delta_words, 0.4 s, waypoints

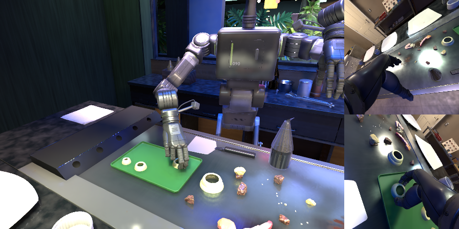R 14 460 647, 0 100 0, 24 0 -97, 44, tips 15 18 124, 24 77 125, 6 76 125, -10 40 65, -21 39 59. L 445 197 625, 0 100 0, 29 0 96, 96, tips 15 12 123, 21 -106 124, 4 -106 125, -13 -107 122, -28 -104 102. Base. Camera 1296, -1 40 92, 100 3 0

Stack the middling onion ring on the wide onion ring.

R right 1 up 17 near 2 close 16t500506499i499497500m500496499r500500496l501500497 L right 0 B500500500
